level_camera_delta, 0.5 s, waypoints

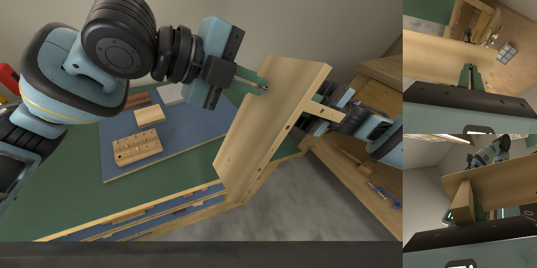R 175 176 236, -89 -42 -18, -33 87 -37, 18. L 97 147 236, 89 42 18, 33 -87 37, 6. Base. Head 0 50. Camera 467, 0 77 64, 100 0 0

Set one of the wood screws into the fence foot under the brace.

R500499500499500501482 L500500500500500500517
